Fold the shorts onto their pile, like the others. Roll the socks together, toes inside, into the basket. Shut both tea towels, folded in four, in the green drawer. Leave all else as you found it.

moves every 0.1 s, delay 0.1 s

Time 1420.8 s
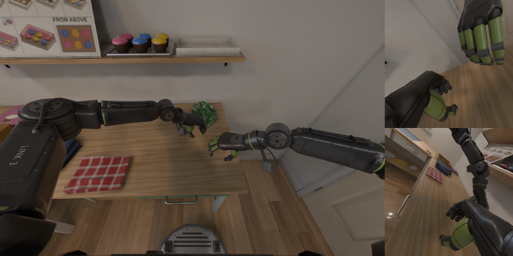C546 R530615318477597508408475531048t515515624i521578626m504578625r488579622l473580609e625561269 L507620354512599507412514456037t515479624i521427625m504427625r488426621l472424609e416554306 E500546

R526496506502509503500 L503502511503486495500
R526497507502509504500 L505503512504486496500
R526497508502509504500 L505502513504486496500
R526497508503509504500 L504502513505486496500
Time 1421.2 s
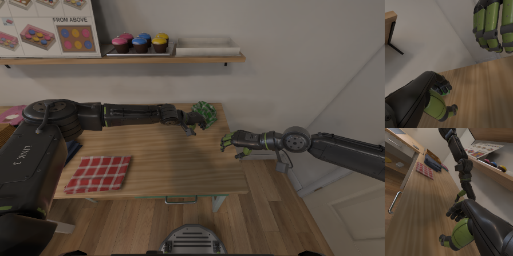C546 R541614322473595514415470543048t515515624i521578626m504578625r488579622l473580609e630560257 L509621359516598515424522439037t515479624i521427625m504427625r488426621l472424609e417556306 E500546

R526497507503509503500 L503502513505485496500
R526497506502509503500 L504503513505486496500
R526497507502509504500 L504502513505486496500
R526497507503509504500 L504502513505486495500
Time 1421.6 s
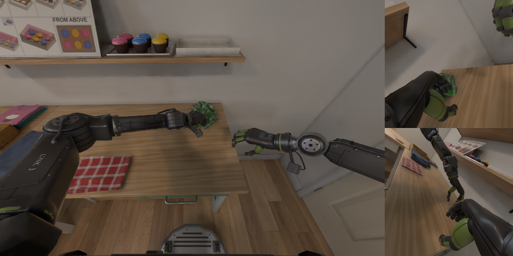C546 R553613326470593521423464553048t515515624i521578626m504578625r488579622l473580609e633559248 L512622366518595525440530426037t515479624i521427625m504427625r488426621l472424609e419568306 E500546

R524497506503508503500 L504502511504487496500
R514497504502505502500 L502501506503492498500
R504498501 L500499502501497499500
hold
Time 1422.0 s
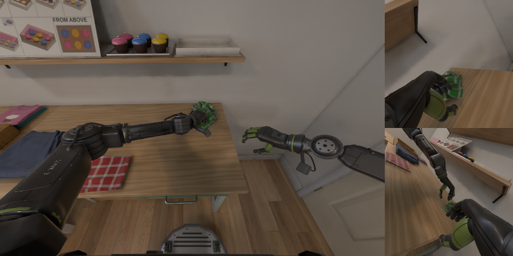C546 R562612329469591528432458560048t515515624i521578626m504578625r488579622l473580609e634557242 L513623371518593533455537419037t515479624i521427625m504427625r488426621l472424609e423576306 E500546

hold
hold
hold
hold
R497499499
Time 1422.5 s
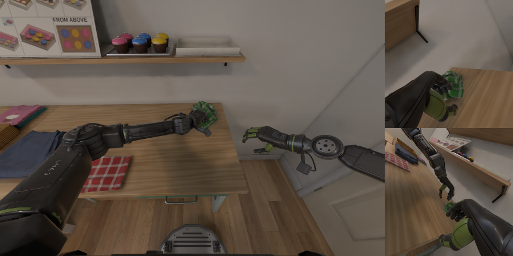C546 R563612329469591528432458560048t515515624i521578626m504578625r488579622l473580609e634557242 L513623371518593533456537418037t515479624i521427625m504427625r488426621l472424609e423576305 E500546

hold
R498498499
hold
hold
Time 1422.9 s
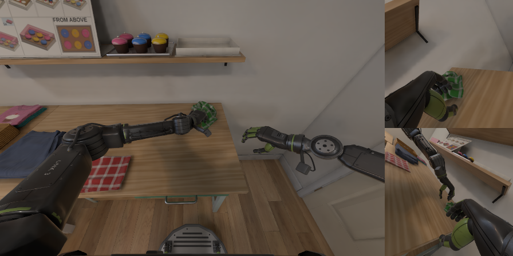C546 R562612329469591528432458560048t515515624i521578626m504578625r488579622l473580609e634557242 L513623371518593533456537418037t515479624i521427625m504427625r488426621l472424609e423576305 E500546

L502504505498501502500t500498500i500501500m500501500r500501500l500502500e508494504
L504508512495501503500t500493499i500504499m500502499e517489508
L505509516494501503500t500497500i500501500m500501500
L505509515494502503500t500501500
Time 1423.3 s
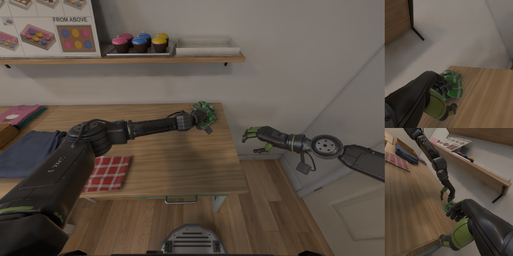C546 R562612329469591528432458560048t515515624i521578626m504578625r488579622l473580609e634557242 L515626375515595528454532417031t515476624i521429625m504429625r488427621l472425609e427574307 E500546

L505509514494502504500t500503501m500499501
L505508515495501504500
L505509515495501503500
L505509514495501503500
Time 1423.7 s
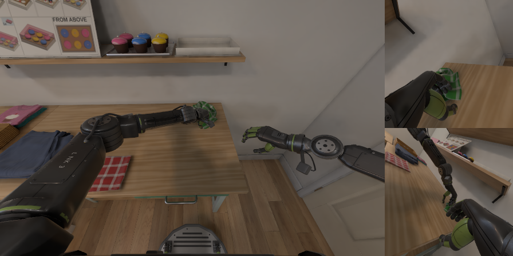C546 R562612329469591528432458560048t515515624i521578626m504578625r488579622l473580609e634557242 L517631382510598518450521416035t515478625i521428625m504428626r488427621l472426609e439570310 E500546

L504510511496501502500
L503513507497501502500
L502515505497501502500
L502513504497501501500
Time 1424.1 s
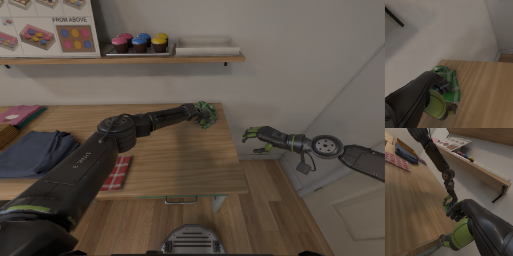C546 R562612329469591528432458560048t515515624i521578626m504578625r488579622l473580609e634557242 L519636386507599513448515416035t515478625i521428625m504428626r488427621l472426609e446571310 E500546

L500508502
hold
hold
hold
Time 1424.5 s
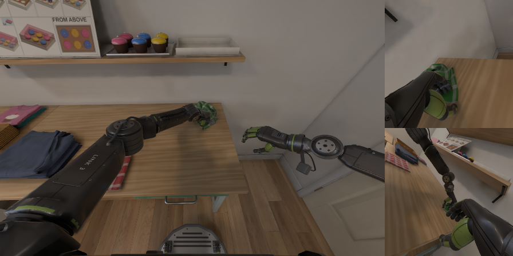C546 R562612329469591528432458560048t515515624i521578626m504578625r488579622l473580609e634557242 L519639387507599511448513416035t515478625i521428625m504428626r488427621l472426609e451574309 E500546

hold
hold
hold
L499498499
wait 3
L499499498
L499500498
L498501499
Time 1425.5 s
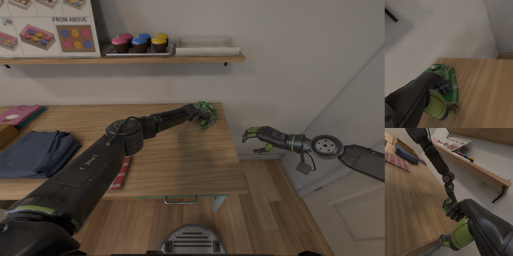C546 R562612329469591528432458560048t515515624i521578626m504578625r488579622l473580609e634557242 L519639387507599511448513416035t515478625i521428625m504428626r488427621l472426609e451574309 E500546

L498502499
L499501498
L499502498
R499499499
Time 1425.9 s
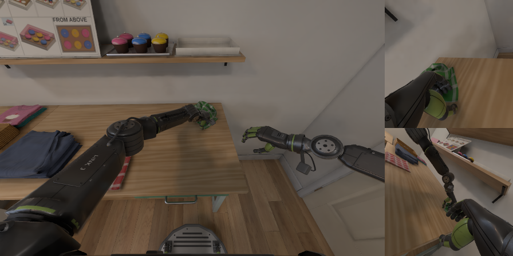C546 R562612329469591528432458560048t515515624i521578626m504578625r488579622l473580609e634557242 L519640387507599511448513416035t515478624i521428625m504428626r488427621l472426609e451574309 E500546

Lt500501500
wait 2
Lt500495500i500505500m500506500r500505500l500505500
hold
L499502499i500505500m500506500r500505500l500505500
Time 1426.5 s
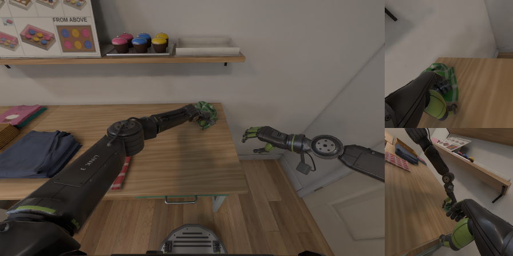C546 R562612329469591528432458560048t515515624i521578626m504578625r488579622l473580609e634557242 L519640387507599510448512416031t514477624i521431625m504431626r488430621l472429609e452574309 E500546

Lt501495500i500505500m500506500r500505500l500505500
L500501499i500505500m500506500r500504500l500505500
Lt500495500i500505500m500506500r500505500l500505500
Lt500495500i500505500m500506500r500505500l500505500
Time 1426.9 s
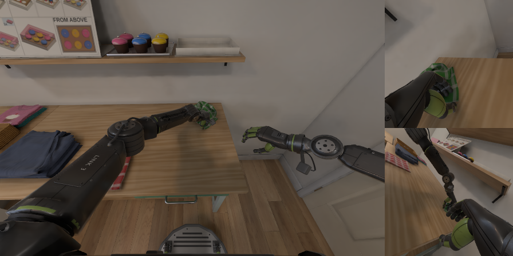C546 R562612329469591528432458560048t515515624i521578626m504578625r488579622l473580609e634557242 L519640387507599510448512416021t515473625i521436625m504438626r488435621l472434609e452574309 E500546

L499501499t500495500i500505500m500506500r500505500l500505500
Lt500494500i500505500m500506500r500505500l500505500
Lt500494500i500505500m500506500r500505500l500505500
Lt500494500i500505500m500506500r500505500l500505500
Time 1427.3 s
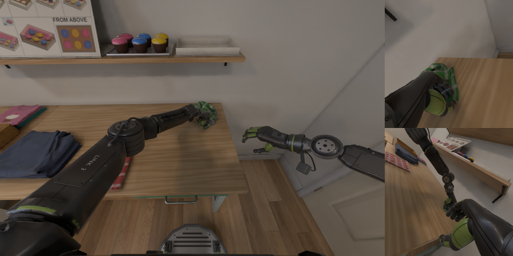C546 R562612329469591528432458560048t515515624i521578626m504578625r488579622l473580609e634557242 L519640387507599511448512416009t515468625i521443625m504445626r488441621l472440609e452574309 E500546

Lt500494500i500506500m500506500r500505500l500505500
Lt500493499i500506499m500504499r500505500l501505500
L499501499t500493499i500506498r500505500l501505500
L499501500t500493500r500505500l500504500
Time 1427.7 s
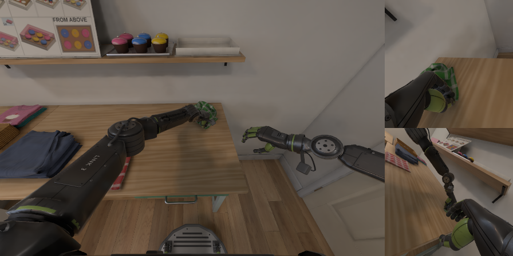C546 R562612329469591528432458560048t515515624i521578626m504578625r488579622l473580609e634557242 L519640387507599511448513416000t515461625i521449626m504452626r488448622l472447609e452574309 E500546

Lr500504500
L499502499t500492499
L500502499t501485494i499506498m501505498
L500502500t503472488i498515494m501508496
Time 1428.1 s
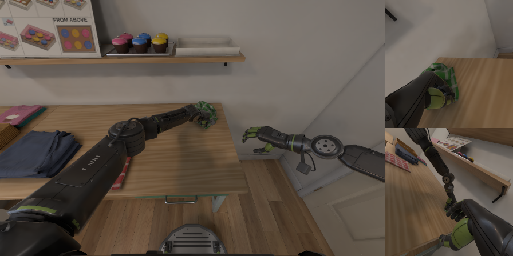C546 R562612329469591528432458560048t515515624i521578626m504578625r488579622l473580609e634557242 L520640388507599511448513416000t515459626i522449625m504452626r488453622l472451609e453575309 E500546

Lt505463481i497521491m501511494
L500501499
hold
Lt505468483
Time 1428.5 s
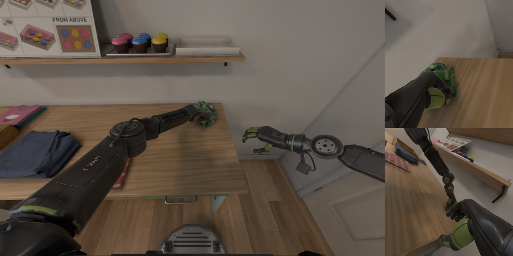C546 R562612329469591528432458560048t515515624i521578626m504578625r488579622l473580609e634557242 L520641388507599511448513416000t514453624i522450626m505454625r488453622l472451609e454575309 E500546

L499501499
hold
L499501498
hold
hold
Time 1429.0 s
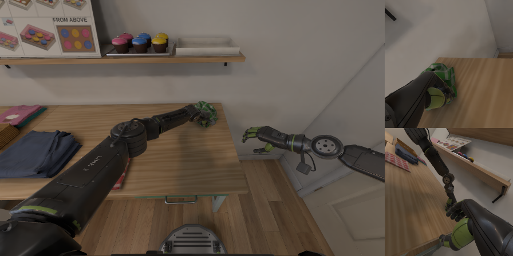C546 R562612329469591528432458560048t515515624i521578626m504578625r488579622l473580609e634557242 L520641388507599511448513416000t514453624i522450626m505454625r488453622l472451609e454575309 E500546

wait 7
L498495497
L498491495
L497487495
L497487495500500500500
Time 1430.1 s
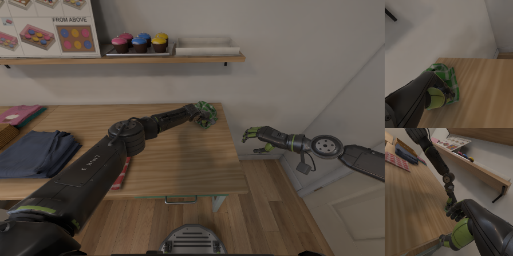C546 R562612329469591528432458560048t515515624i521578626m504578625r488579622l473580609e634557242 L519639388507599511448513416000t514453624i522450626m505454625r488453622l472451609e452574309 E500546

L497491497
hold
Lt501504500i499500500m499496500r500496500l500496500
hold
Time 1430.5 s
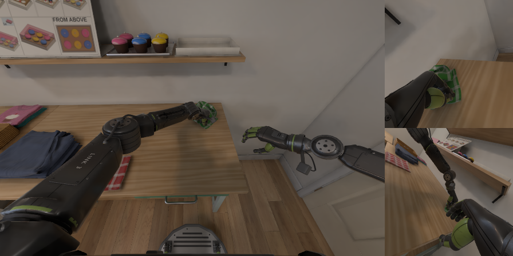C546 R562612329469591528432458560048t515515624i521578626m504578625r488579622l473580609e634557242 L519636387506599511448513416000t514453624i522450626m505454625r488453622l472451609e450572310 E500546

hold
L499498498t501493497i499506498m499500500
Lt501491496i499507497
Lt501497498i500504498m500499500
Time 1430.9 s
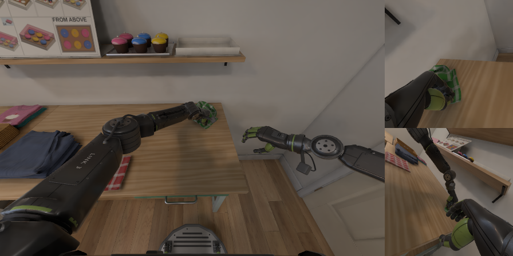C546 R562612329469591528432458560048t515515624i521578626m504578625r488579622l473580609e634557241 L519636387507599511448512416000t514455623i522448626m504451625r488449622l472447609e449572310 E500546

Lt501501500i500502499m500498501
Lt500499499
hold
L497499498m500499500 B500498500
L494499498 B501495500
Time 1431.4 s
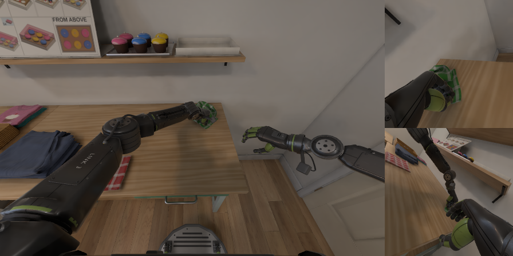C546 R562612329469591528432458560048t515515624i521578626m504578625r488579622l473580609e634557241 L519636387507599511448513416000t514455623i522448626m503450625r488449622l472447609e449572310 E500546

L492499498 B502493500
L492499497 B502491500
L490499497 B502490500
L486498496 B502488500
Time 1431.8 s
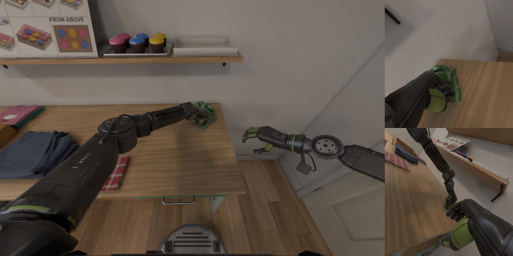C546 R562612329469591528432458560048t515515624i521578626m504578625r488579622l473580609e634557241 L515636386506599511448512416000t514455623i522448626m503450625r488449622l472447609e445572310 E500546

R498498498500500500500 L485498496 B502487500
L484498496 B502486500
R499499499 L485499496t500499499 B503485500
L484499496 B503484500
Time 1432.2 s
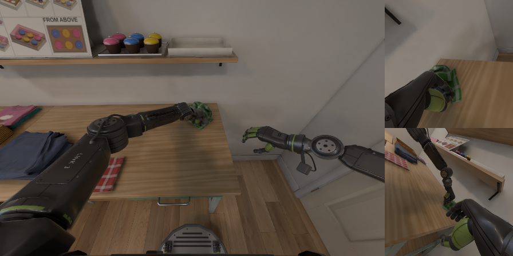C546 R562612329468591528432458560048t515515624i521578626m504578625r488579622l473580609e633557241 L510636385507599511448513416000t514455623i522448626m503450625r488449622l472447609e439572310 E500546

L484499496e486496499 B503484500
L484499496t500499500 B503485500
L484499496 B503486500
L484500496 B503486500
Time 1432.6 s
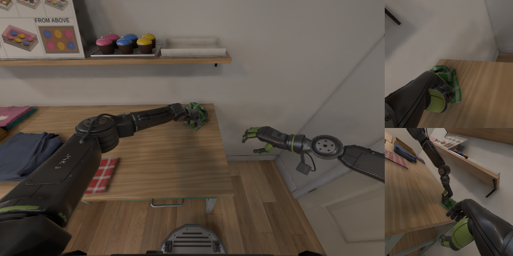C546 R562612329468591528432458560048t515515624i521578626m504578625r488579622l473580609e633557242 L502636384506599511448512416000t514456623i522448626m503450625r488449622l472447609e431571309 E500546

L486498496 B502487500
L489498496 B502489500
L490499497 B502491500
L491499497 B502492500
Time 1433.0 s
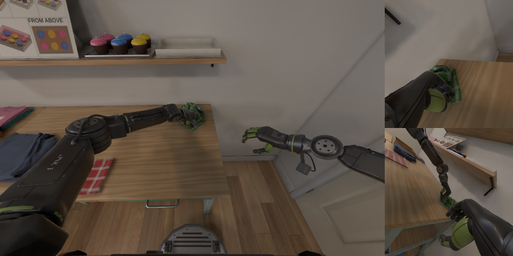C546 R562612329468591528432458560048t515515624i521578626m504578625r488579622l473580609e633557241 L498636383506599511448513416000t514456623i522448626m503450625r488449622l472447609e427571308 E500546

L493499498 B501494500
L496499498 B500497500
hold
hold
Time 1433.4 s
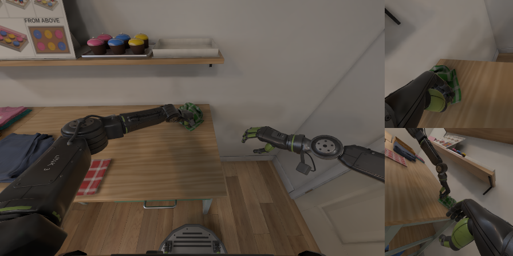C546 R562612329468591528432458560048t515515624i521578626m504578625r488579622l473580609e633557241 L496636382506599511448512416000t514456623i522448626m503450625r488449622l472447609e425571307 E500546

Li500501499
Li500501500m500501500
hold
hold
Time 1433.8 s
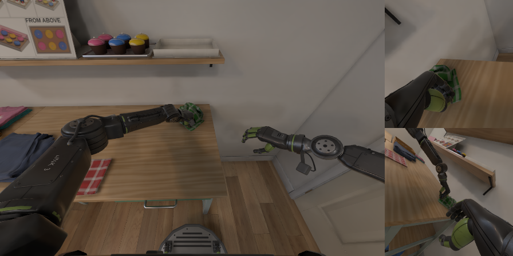C546 R562612329468591528432458560048t515515624i521578626m504578625r488579622l473580609e634557242 L496636382507599511448512416000t514456623i522447626m503450625r488449622l472447609e425571307 E500546

Li500502499
hold
hold
L499498499499494500500t500501500i499500500m500498500r500498500l500499500
L500498500498488500500t499510501i501493501m499492501r500492500l499493500
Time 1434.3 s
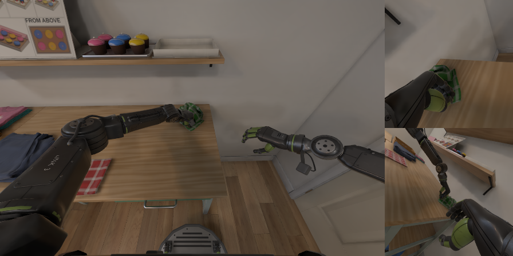C546 R562612329468591528432458560048t515515624i521578626m504578625r488579622l473580609e634557242 L496636382506599510449512415000t514456623i523448626m503451625r488449622l472447609e425571307 E500546

L501498500498485500500t499519501i500483501m500482502r500485500l500489500
L500498501499485500500t500520501i500483501m501482501r500488500l500486500
L499497501499485500500i499488499m501488499r500491500
L499497500498485500500t501505500r500493500l500492500
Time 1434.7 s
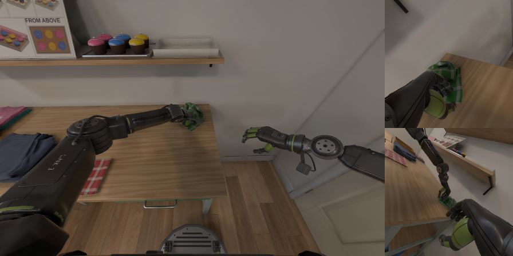C546 R562612329468591528432458560048t515515624i521578626m504578625r488579622l473580609e634557242 L496636383504600509468510406028t514475624i522431627m504432626r488435622l472433609e428571308 E500546

L500498500498485500500i499499499
L500498501498485500500
L500497501498486501500
L499498501498486501500t500499500e517498503
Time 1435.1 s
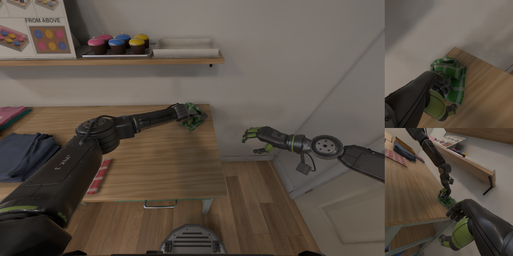C546 R562612329468591528432458560048t515515624i521578626m504578625r488579622l473580609e634557242 L496635384502600506490506401033t514478624i521429626m504430625r488429622l472428609e433572309 E500546

L500499500498486500500t501499500i500501499
L500501500499487500500
L499502500499488500500i500501500
L499502500498488500500
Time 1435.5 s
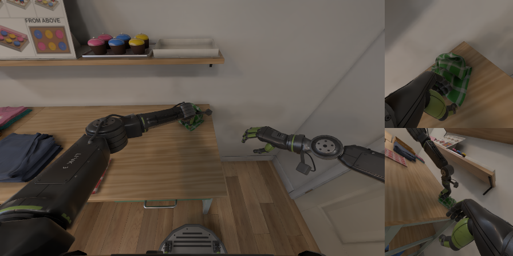C546 R562612329468591528432458560048t515515624i521578626m504578625r488579622l473580609e634557242 L497636384501600504513504401032t515477624i521430625m504430625r488429622l472428609e440572310 E500546

L499502501498488500500
L500502500498488500500
L500502500499488500500
L500502500499489501500
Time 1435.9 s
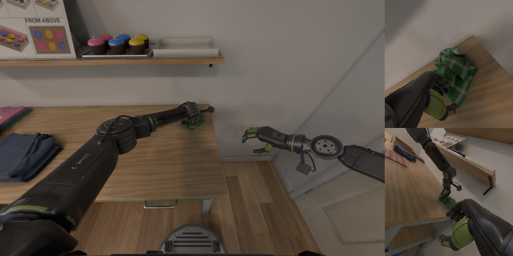C546 R562612329468591528432458560048t515515624i521578626m504578625r488579622l473580609e634557242 L497637385501600501529501404032t515477624i521430625m504430625r488429622l472428609e446573309 E500546

L499501499499493501500
hold
hold
hold
L499502501501500499500
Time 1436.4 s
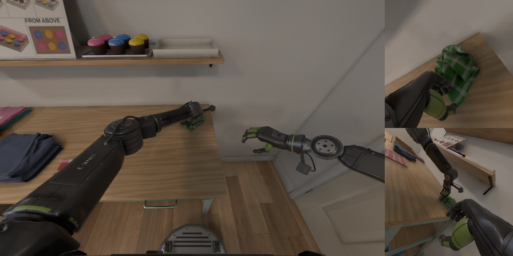C546 R562612329468591528432458560048t515515624i521578626m504578625r488579622l473580609e634557242 L497638385499600500537500407032t515477624i521430625m504430625r488429622l472428609e450573309 E500546

L500504502
L500503501
hold
hold
